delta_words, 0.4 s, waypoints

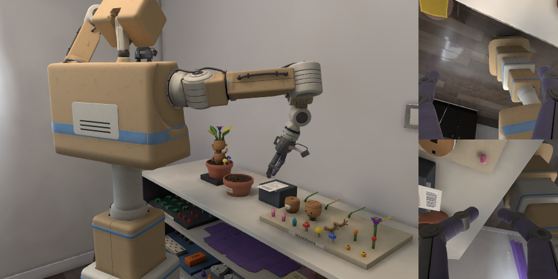R 226 381 1223, -35 93 14, -53 -7 -84, 24, tips 0 -21 146, 0 20 147. L -292 60 1603, 0 100 0, 87 0 -50, 126, tips 0 75 146, 0 -74 147. Base. Camera 565, 0 20 98, 100 1 0

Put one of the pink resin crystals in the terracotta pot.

R right 11 down 109 near 9 tipaway 5 ccw 9 open 1t500500500i500500500 L right 0 B500500500
